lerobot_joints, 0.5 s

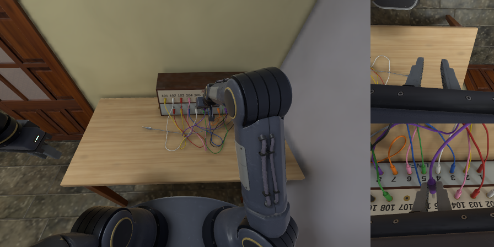R joints -40 48 -40 93 18 21 -10, 606 -101 196, 49 6 -87, -12 99 0, 13. L joints -6 -27 -18 109 -26 86 -16, 238 388 382, 10 -1 -99, 4 100 0, 29. Torso joints 586. Base. Head 0 52. Camera 47 2 773, 61 0 -79, 0 -100 0
{"right_j1.pos": -40.3, "right_j2.pos": 47.9, "right_j3.pos": -40.0, "right_j4.pos": 92.8, "right_j5.pos": 17.7, "right_j6.pos": 21.5, "right_j7.pos": -9.9, "right_grip.pos": 12, "left_j1.pos": -5.6, "left_j2.pos": -26.6, "left_j3.pos": -18.2, "left_j4.pos": 109.4, "left_j5.pos": -25.9, "left_j6.pos": 86.0, "left_j7.pos": -15.6, "left_grip.pos": 26, "t1.pos": 585.9, "forward.pos": 0.0, "left.pos": 0.0, "turn_left.pos": 0.0, "pan.pos": 0.1, "tilt.pos": 52.1}

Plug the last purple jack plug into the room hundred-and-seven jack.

{"right_j1.pos": -27.9, "right_j2.pos": 52.1, "right_j3.pos": -37.1, "right_j4.pos": 84.4, "right_j5.pos": 18.4, "right_j6.pos": 21.4, "right_j7.pos": -12.4, "right_grip.pos": 0, "left_j1.pos": -5.6, "left_j2.pos": -26.7, "left_j3.pos": -18.2, "left_j4.pos": 109.4, "left_j5.pos": -26.0, "left_j6.pos": 86.0, "left_j7.pos": -15.6, "left_grip.pos": 26, "t1.pos": 585.9, "forward.pos": 0.0, "left.pos": 0.0, "turn_left.pos": 0.0, "pan.pos": 0.1, "tilt.pos": 52.1}
